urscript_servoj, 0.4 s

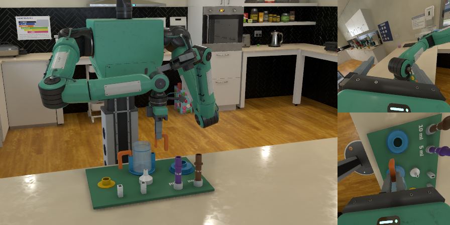R joints 70 19 -82 102 -109 96 -3, 514 -1 1032, 0 -2 -100, 99 -12 0, 13. L joints 21 15 -10 139 -122 68 -34, 488 60 1297, 52 -85 -7, -78 -45 -43, 110. Torso joints 787. Base. Camera 1792 -449 1515, -90 34 -28, 36 93 0
servoj([1.2157, 0.3277, -1.4287, 1.7770, -1.9025, 1.6734, -0.0448]) # right
rq_move(226) # right
servoj([0.3700, 0.2553, -0.1797, 2.4303, -2.1245, 1.1851, -0.5946]) # left
rq_move(0) # left
set_torso([0.787])
set_base([0.000, 0.000, 0.0000])

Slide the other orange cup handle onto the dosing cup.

servoj([1.1978, 0.3459, -1.4480, 1.7821, -1.9238, 1.6493, -0.0830]) # right
rq_move(255) # right
servoj([0.3695, 0.2557, -0.1791, 2.4304, -2.1237, 1.1847, -0.5950]) # left
set_base([0.000, 0.000, -0.0002])
